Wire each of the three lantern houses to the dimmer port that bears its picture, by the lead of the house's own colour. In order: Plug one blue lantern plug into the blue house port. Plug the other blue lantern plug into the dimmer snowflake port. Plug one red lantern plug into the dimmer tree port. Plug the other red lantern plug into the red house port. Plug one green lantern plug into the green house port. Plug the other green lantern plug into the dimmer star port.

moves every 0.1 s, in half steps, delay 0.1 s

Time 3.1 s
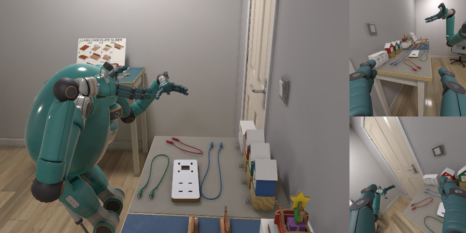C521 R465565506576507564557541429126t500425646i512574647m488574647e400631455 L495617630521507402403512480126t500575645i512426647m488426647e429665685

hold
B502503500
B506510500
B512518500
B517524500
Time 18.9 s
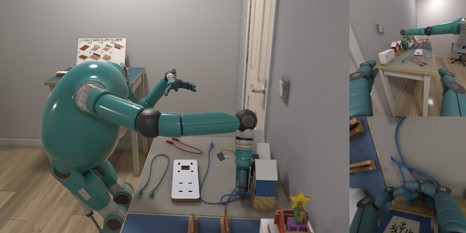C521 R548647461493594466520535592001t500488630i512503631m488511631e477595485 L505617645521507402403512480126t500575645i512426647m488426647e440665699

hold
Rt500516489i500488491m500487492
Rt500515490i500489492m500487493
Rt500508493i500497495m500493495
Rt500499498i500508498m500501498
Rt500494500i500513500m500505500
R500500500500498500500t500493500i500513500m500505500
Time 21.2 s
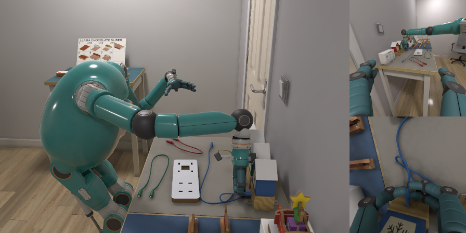C521 R547647462496594466514534593003t500489631i512508631m488510631e474595482 L505617645521507402403512480126t500575645i512426647m488426647e440665699

Rt500502498i500500499m500499499
Rt500505497i500499498m500498498
Rt500507496i500498498m500495498
Rt500506497
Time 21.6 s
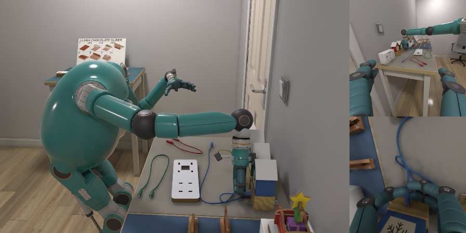C521 R547647462496594466514534593002t500489630i512506629m488510631e474595482 L505617645521507402403512480126t500575645i512426647m488426647e440665699

hold
hold
Rm500494497
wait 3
R500500498
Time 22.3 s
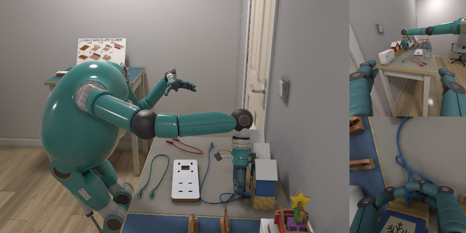C521 R547647462496594466514534593001t500489630i512504629m488510631e474595482 L505617645521507402403512480126t500575645i512426647m488426647e440665699

hold
hold
hold
R500498500499498506500
R502498498501496514500
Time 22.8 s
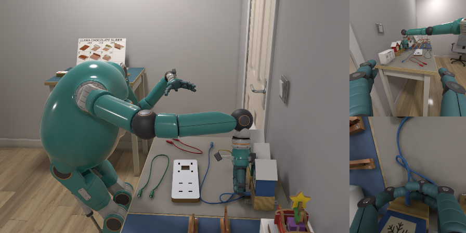C521 R547647462496594466513534593001t500489630i512504629m488510631e475594483 L505617645521507402403512480126t500575645i512426647m488426647e440665699

R504498498501496512500
R506500499
R508500499
R510500499
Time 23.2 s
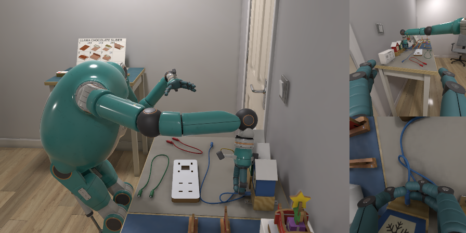C521 R547647462490594467509534593001t500489630i512504629m488510631e478594486 L505617645521507402403512480126t500575645i512426647m488426647e440665699

R512500499
R514500499
R516500502
R518498504
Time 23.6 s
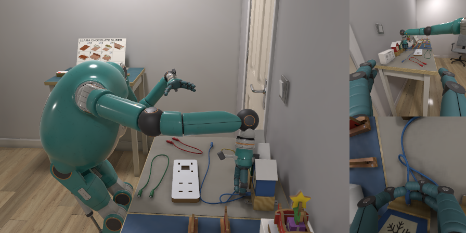C521 R548647461489594466509535593001t500489630i512504629m488510631e480594488 L505617645521507402403513480126t500575645i512426647m488426647e440665699

R520498504
R522498504
R524498504
R528496505
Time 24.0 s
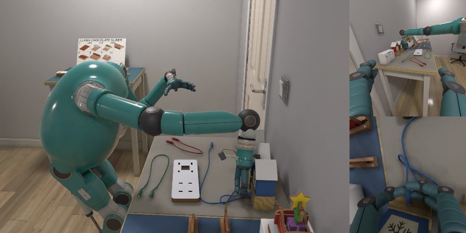C521 R548647461489593466510535593001t500489631i512504629m488510631e481594489 L505617645521507402403513480126t500575645i512426647m488426647e440665699

R530496505
R531496507
hold
R506504501500500500500
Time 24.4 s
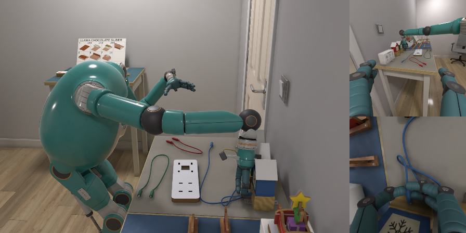C521 R550647460491594466510535593002t500489630i512504629m488512632e481594489 L505617645521507402403513480126t500575645i512426647m488426647e440665699

hold
hold
hold
hold
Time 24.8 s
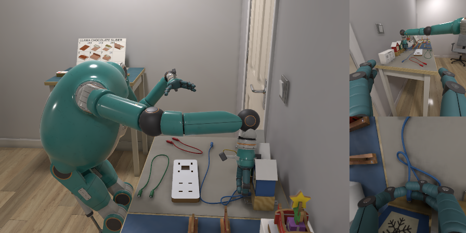C521 R550647460492594466509535593001t500490629i512504629m488513632e480594488 L505617645521507402403513480126t500575645i512426647m488426647e440665699

hold
R504502500
R496502502
R486502503
R478502504
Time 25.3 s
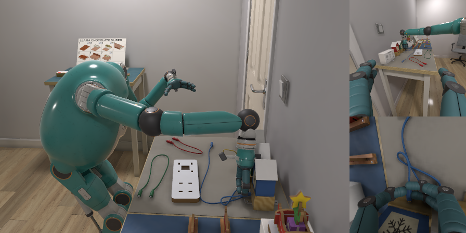C521 R549647461492594466509535593001t500490629i512504629m488512632e479594487 L505617645521507402403512480126t500575645i512426647m488426647e440665699

R472502503
R470500503
R476500502t500503499i500499500
R484500502m500497500
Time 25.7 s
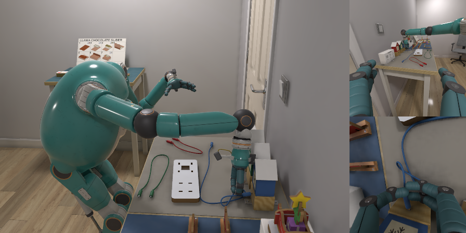C521 R544647461490593466510535593000t500494627i512504629m488505629e474594482 L505617645521507402403512480126t500575645i512426647m488426647e440665699

Rm500498500
R498500502i500498500m500498500
Rt500502499m500498499
hold
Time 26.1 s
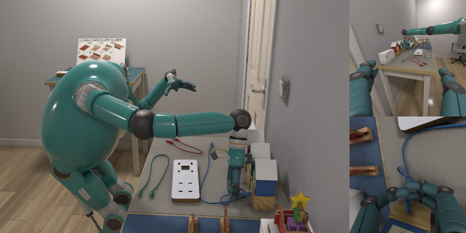C521 R542647462489594466510535593000t500494627i512504629m488504629e473594481 L505617645521507402403512480126t500575645i512426647m488426647e440665699

Rt500503499i500498499
Rt500500501i500500501m500500501
R502498504
R501498508
R503498508i500499500
R503498506
